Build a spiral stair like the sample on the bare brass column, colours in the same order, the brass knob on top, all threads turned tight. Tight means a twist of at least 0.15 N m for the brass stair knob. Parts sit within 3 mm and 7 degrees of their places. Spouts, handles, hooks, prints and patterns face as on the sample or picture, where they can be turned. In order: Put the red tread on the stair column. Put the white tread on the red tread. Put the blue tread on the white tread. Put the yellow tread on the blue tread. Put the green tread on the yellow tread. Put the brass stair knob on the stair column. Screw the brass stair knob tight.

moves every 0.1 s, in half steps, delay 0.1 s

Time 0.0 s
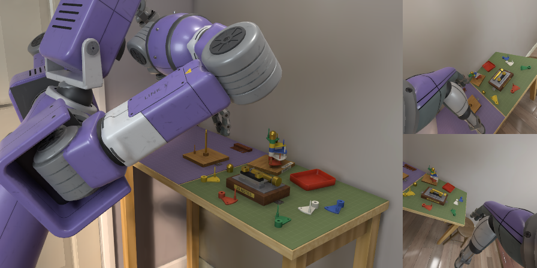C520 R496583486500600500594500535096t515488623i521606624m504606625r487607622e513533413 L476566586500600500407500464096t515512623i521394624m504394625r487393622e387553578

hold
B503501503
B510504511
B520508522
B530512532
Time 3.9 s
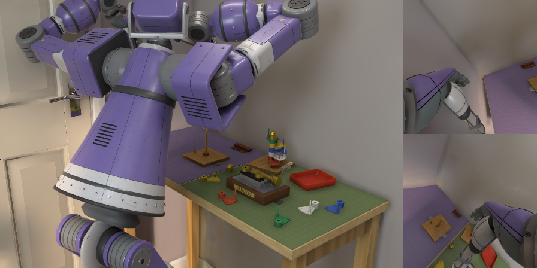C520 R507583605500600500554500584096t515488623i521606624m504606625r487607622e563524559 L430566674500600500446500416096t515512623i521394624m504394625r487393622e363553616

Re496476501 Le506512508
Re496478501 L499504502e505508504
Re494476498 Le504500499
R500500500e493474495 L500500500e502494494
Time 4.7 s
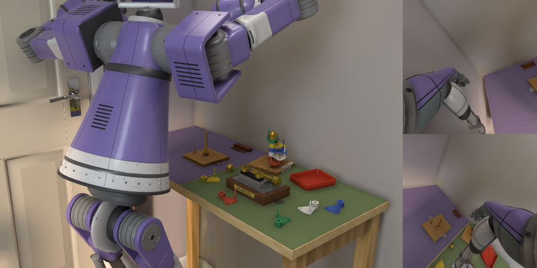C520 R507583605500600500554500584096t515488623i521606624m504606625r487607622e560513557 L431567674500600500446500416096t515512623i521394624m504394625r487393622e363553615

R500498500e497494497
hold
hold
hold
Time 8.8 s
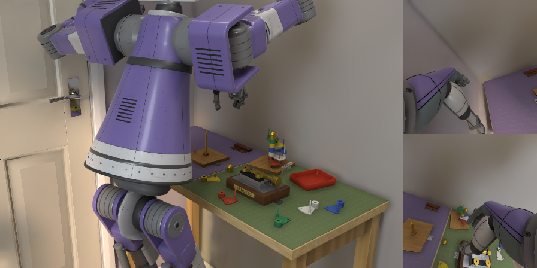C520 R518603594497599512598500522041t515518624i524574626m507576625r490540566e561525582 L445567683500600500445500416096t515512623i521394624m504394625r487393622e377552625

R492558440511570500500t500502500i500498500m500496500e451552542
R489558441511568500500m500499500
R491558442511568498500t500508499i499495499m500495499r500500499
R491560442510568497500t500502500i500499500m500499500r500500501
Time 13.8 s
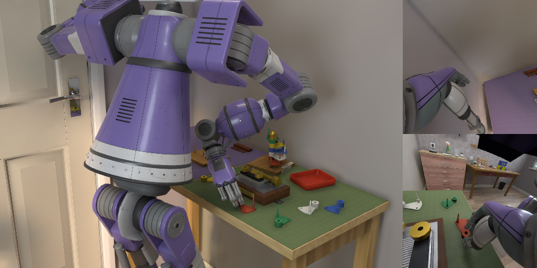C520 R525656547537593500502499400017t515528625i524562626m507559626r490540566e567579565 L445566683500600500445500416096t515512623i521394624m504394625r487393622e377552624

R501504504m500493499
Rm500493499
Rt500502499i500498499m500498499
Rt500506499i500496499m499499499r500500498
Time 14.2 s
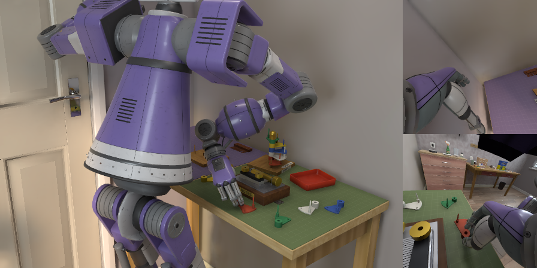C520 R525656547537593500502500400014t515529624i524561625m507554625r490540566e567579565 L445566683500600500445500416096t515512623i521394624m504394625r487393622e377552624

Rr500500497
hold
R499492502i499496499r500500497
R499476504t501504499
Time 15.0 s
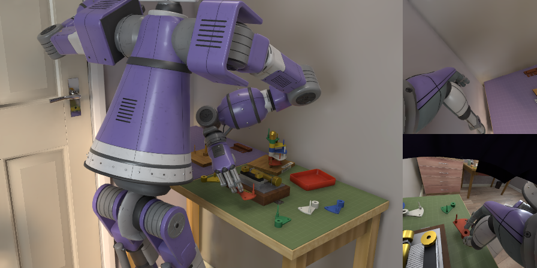C520 R523641554537593495486500401011t514530624i524560626m506553625r490541561e570572566 L445566683500600500445500416096t515512623i521394624m504394625r487393622e377552624

R478436596498562499500
R476440602500566500500
R476448602500566500500
R477456600500566500500
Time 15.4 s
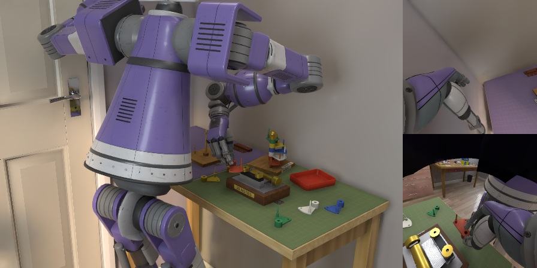C520 R519630573532593479446500416011t514530624i524560626m506553625r490541561e572565569 L445566683500600500445500416096t515512623i521394624m504394625r487393622e377552624

R478466598500564500500
R479476601502566501500
R480490597502564501500
R479498599500566500500t503504499r500500499
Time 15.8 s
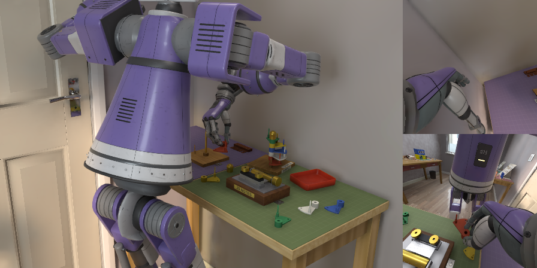C520 R513624594518593467412499452011t514530624i524560626m506553625r490541561e570564571 L445566683500600500445500416096t515512623i521394624m504394625r487393622e377552624

R478502596501564498500
R478502596503564499500
R479504594502564501500
R479504594502566501500
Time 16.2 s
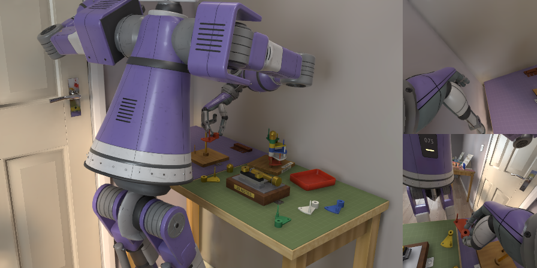C520 R508624615500592462400500499012t516530624i524560626m506553625r490541560e567565575 L445566683500600500445500416096t515512623i521394624m504394625r487393622e377552624

R480504593501566498500
R478504592503564499500
R480504580503556499500
R483504564502546501500
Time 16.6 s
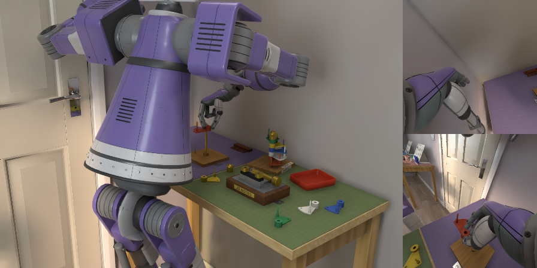C520 R503625634483592466410500544012t516530624i524560626m506553625r490541560e563565577 L445566683500600500445500416096t515512623i521394624m504394625r487393622e377552624

R489504547502532501500
R492504527503520499500
R496504511501510498500
Rt500504499
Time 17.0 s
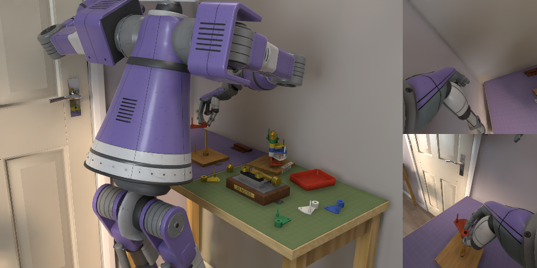C520 R501625642478593469419500559012t516530624i524560626m506553625r490541560e562565579 L445566683500600500445500416096t515512623i521394624m504394625r487393622e377552624

hold
hold
hold
hold
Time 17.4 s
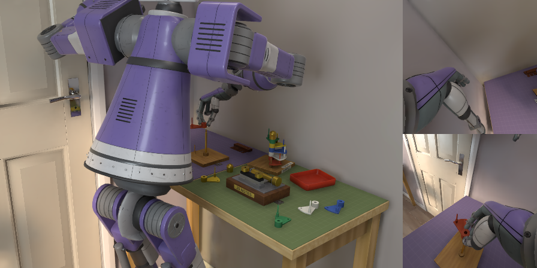C520 R501625642478593470419500559012t515530624i524560626m506553625r490541560e562565579 L445566683500600500445500416096t515512623i521394624m504394625r487393622e377552624

hold
R499502502502498501500
R498506506
R497512508502498501500
R498516506504496501500
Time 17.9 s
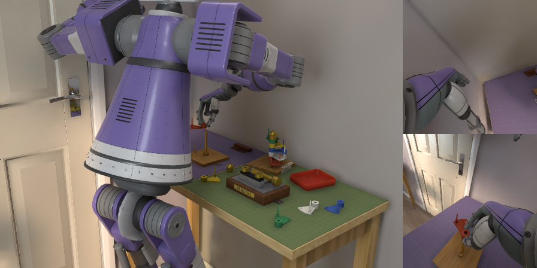C520 R501627643478593470419499558012t515530624i524560626m506553625r490541560e560566579 L445566683500600500445500416096t515512623i521394624m504394625r487393622e377552624

R499518504
R499518502
R501518498
R501516498
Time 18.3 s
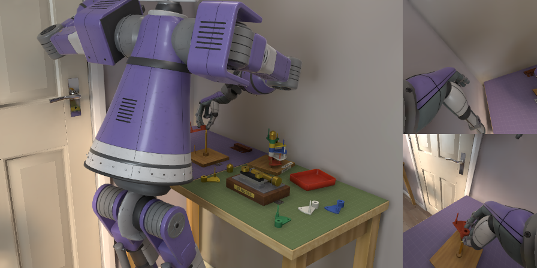C520 R500629643478593471418498557011t516531624i525562626m506553625r490541560e559568579 L445566683500600500445500416096t515512623i521394624m504394625r487393622e377552624

R501514498
hold
hold
hold
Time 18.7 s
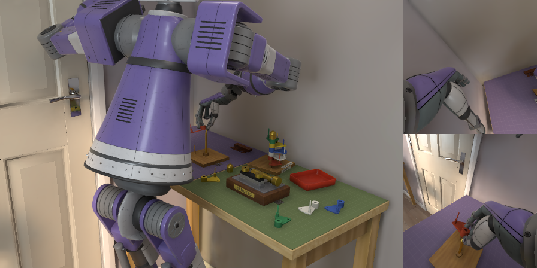C520 R500630644478593471418498557011t517532624i525562626m506553625r490541560e558568580 L445566683500600500445500416096t515512623i521394624m504394625r487393622e377552624

hold
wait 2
R502508494508502507500
R505508493518502515500
R508506490529500525500
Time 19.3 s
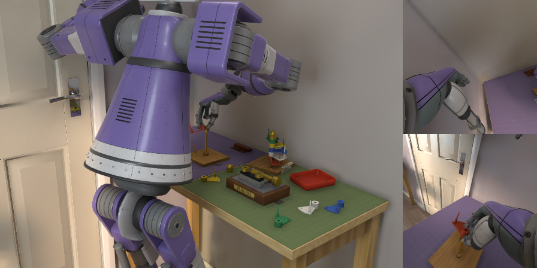C520 R501630644473594478419490557011t516532624i525562626m506553625r490541560e561571576 L445566683500600500445500416096t515512623i521394624m504394625r487393622e377552624

R508506490537502532500
R508506490534502529500
R505508493524502521500
R503508497513502511500
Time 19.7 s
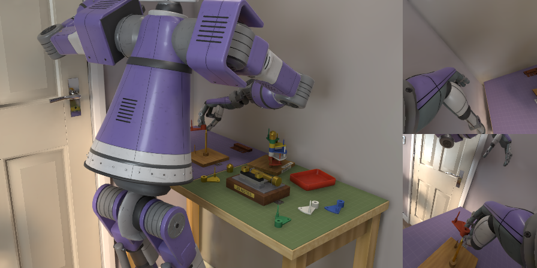C520 R502629643455589498424463553010t516532623i525563627m506553625r490541560e566581565 L445566683500600500445500416096t515512623i521394624m504394625r487393622e377552624

R501508498505500504500
hold
hold
hold
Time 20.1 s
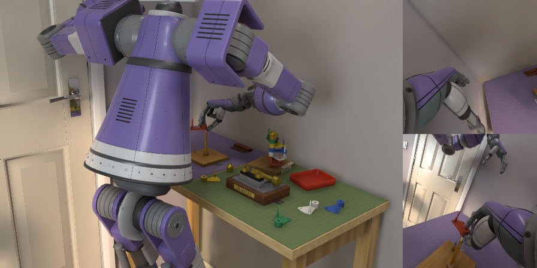C520 R502629643452588501425459552011t516532623i525563627m506553625r490541560e565582564 L445566683500600500445500416096t515512623i521394624m504394625r487393622e377552624

hold
Rt499501501
hold
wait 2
R499508497502500501500
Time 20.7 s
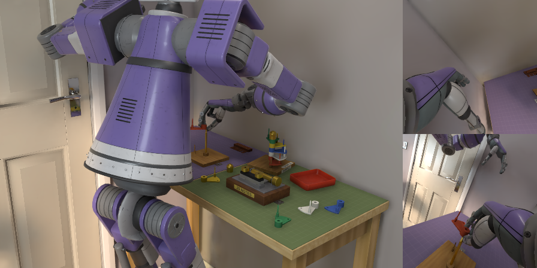C520 R502629643452588502425458552011t516532624i525563627m506553625r490541560e565582564 L445566683500600500445500416096t515512623i521394624m504394625r487393622e377552624

R499508496506502500500
R502506494509502499500
R504506495510502497500
R506506494511504498500
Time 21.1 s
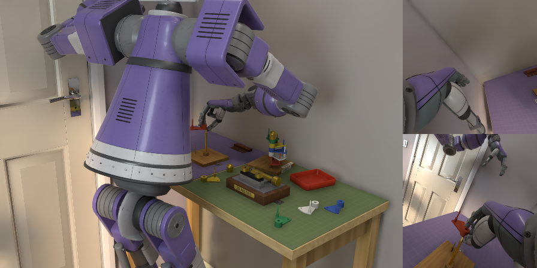C520 R502629643453588507425456550010t515533624i525563627m506553625r490541560e567583562 L445566683500600500445500416096t515512623i521394624m504394625r487393622e377552624

R504506495511504498500
R504514495507502498500
R501520496
R501522498
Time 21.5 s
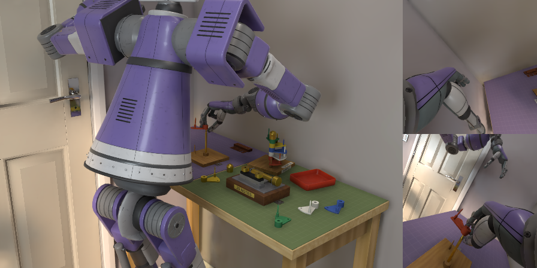C520 R503631642454588513426454549011t514531625i524560626m506553625r490541560e567585559 L445566683500600500445500416096t515512623i521394624m504394625r487393622e377552624

R499514502
Rt502504499
hold
Rt502503499
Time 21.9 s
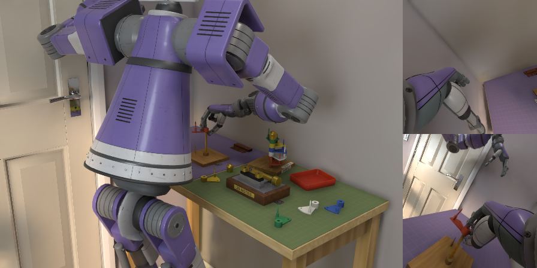C520 R503633642454588513426454549010t515532625i524560626m506553625r490541560e567586559 L445566683500600500445500416096t515512623i521394624m504394625r487393622e377552624

hold
hold
Rt501502499
hold
hold
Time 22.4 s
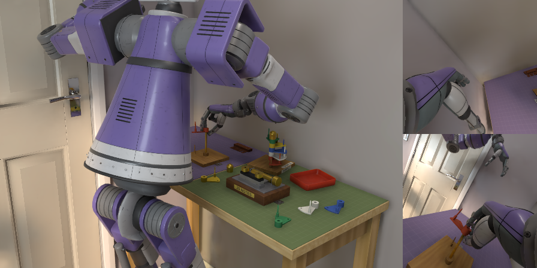C520 R503633642454588513426454549010t515532624i524560626m506553625r490541560e567586559 L445566683500600500445500416096t515512623i521394624m504394625r487393622e377552624

hold
R499500497508508501500
R499500496517516500500
R501498492527526501500
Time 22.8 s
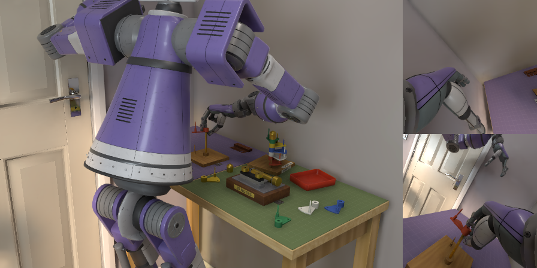C520 R503633642455587518428452550010t515531624i524560626m506553625r490541560e568587555 L445566683500600500445500416096t515512623i521394624m504394625r487393622e377552624

R501496492535532502500
R500496494532528501500
R499496496521520501500
R499498497511510500500
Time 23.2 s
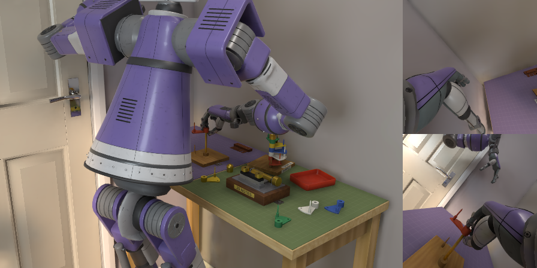C520 R503632642461579547440440552010t515531624i524559626m506553625r490541560e569593543 L445566683500600500445500416096t515512623i521394624m504394625r487393622e377552624

R500500500504504499500
R500500500
hold
hold
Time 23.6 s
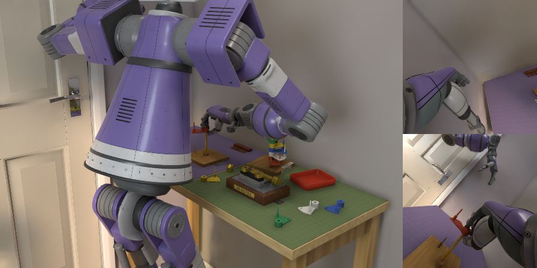C520 R503632642462578549440439552010t515531624i524559626m506553625r490541560e569593543 L445566683500600500445500416096t515512623i521394624m504394625r487393622e377552624

hold
hold
R499502502499498502500
R499502502501496503500
R501502503
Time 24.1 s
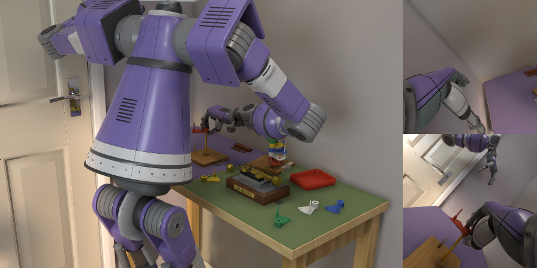C520 R503632642461578549440438551010t515531624i524559626m506553625r490541560e568595542 L445566683500600500445500416096t515512623i521394624m504394625r487393622e377552624

R501504503
hold
R497502501
hold
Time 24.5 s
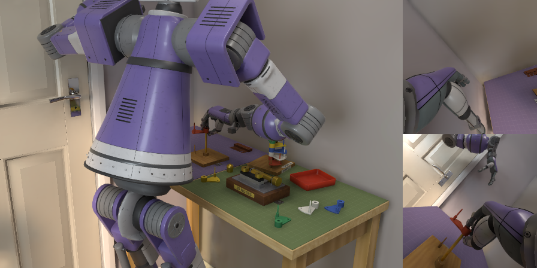C520 R503633642461578549440438551010t515531624i524559626m506553625r490541560e567596542 L445566683500600500445500416096t515512623i521394624m504394625r487393622e377552624

R498502499
R499502497
hold
R501502498t502504500m500499500
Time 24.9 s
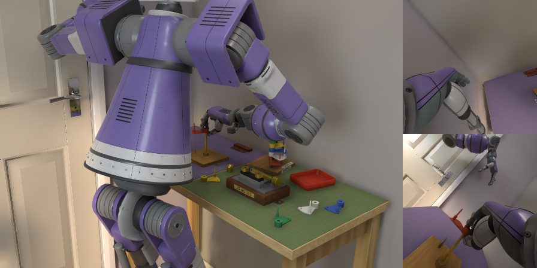C520 R503633642461578549440438551010t515531624i524559626m506553625r490541560e567596542 L445566683500600500445500416096t515512623i521394624m504394625r487393622e377552624

R503502499
R502504501
R501504503
hold
